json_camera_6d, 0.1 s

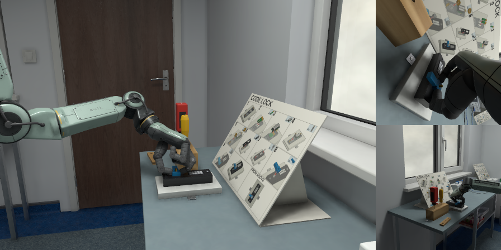R -34 152 853, 9 95 -30, 99 -7 8, 9, tips 22 36 128, 24 75 130, 8 54 77, -14 51 68. Base. Camera 398, -1 -97 -24
{"arm": {"position": [-0.034, 0.152, 0.853], "rotation": [-0.058, 0.309, 0.949, 0.994, -0.070, 0.084], "gripper": 0.009, "thumb": [0.022, 0.036, 0.128], "index": [0.024, 0.075, 0.130], "middle": [0.008, 0.054, 0.077], "ring": [-0.014, 0.051, 0.068]}, "base": [0.000, 0.000, 0.000]}

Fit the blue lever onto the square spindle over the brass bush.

{"arm": {"position": [-0.034, 0.153, 0.853], "rotation": [-0.058, 0.309, 0.949, 0.994, -0.071, 0.084], "gripper": 0.009, "thumb": [0.023, 0.035, 0.128], "index": [0.024, 0.075, 0.130], "middle": [0.008, 0.054, 0.077], "ring": [-0.014, 0.051, 0.068]}, "base": [0.000, 0.000, 0.000]}
